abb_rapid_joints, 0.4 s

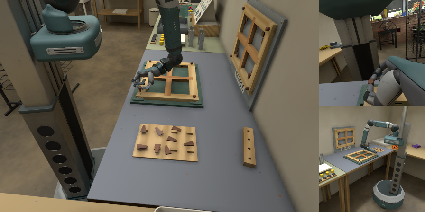R joints -16 77 93 74 -117, 296 29 856, -42 -67 -61, -87 49 6, 4, tips 17 33 107, 18 58 108, 6 45 62. Torso joints 781. Base. Camera 255 -753 1366, 14 78 -62, 99 -17 1
MoveAbsJ [-15.9,76.7,92.6,73.8,-117.4], vmax, fine, tool0;
g_MoveTo 3.5;
Set_thumb [17.5,33.1,106.5];
Set_index [18.3,57.9,108.1];
Set_middle [6.2,45.3,62.3];
Set_torso [781.3];
Set_base [0.0,0.0,0.0];

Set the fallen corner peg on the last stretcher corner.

MoveAbsJ [-15.8,77.4,92.0,73.6,-117.4], vmax, fine, tool0;
g_MoveTo 0.0;
Set_thumb [17.4,37.0,104.5];
Set_index [19.3,52.3,104.9];
Set_middle [6.2,45.3,62.2];
